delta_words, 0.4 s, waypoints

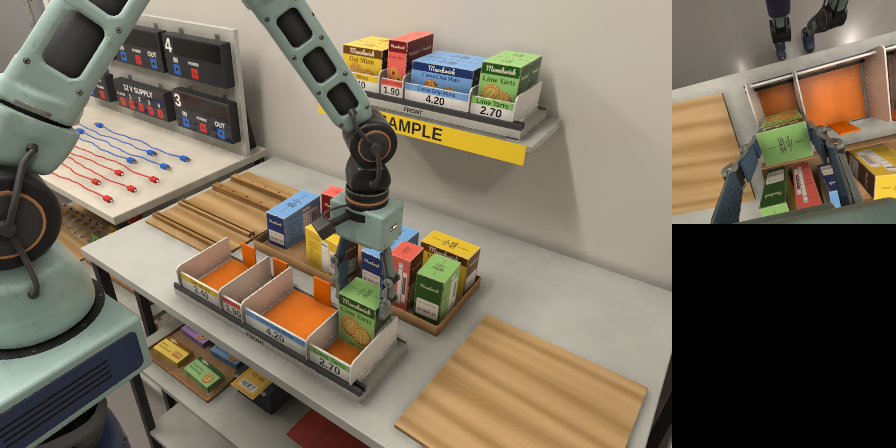R 42 539 647, -1 100 0, -80 0 60, 73. Base. Camera 665, 0 52 85, 100 1 0

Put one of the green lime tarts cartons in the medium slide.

R tipaway 0 open 11 B500500500
